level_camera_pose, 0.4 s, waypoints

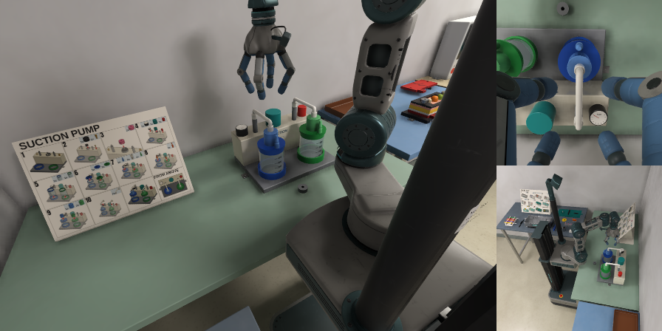R 32 221 676, -1 100 0, -95 -1 31, 69, tips 0 -44 157, 45 0 158, 0 44 157, -44 0 157. Base. Camera 534, -5 59 81, 100 9 0
R508555419499600500405499531069t500500500i500500500m500500500r500500500 B500500500

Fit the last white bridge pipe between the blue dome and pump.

R514547407500600500405500531069t500499500i501500500m500501500r499500500
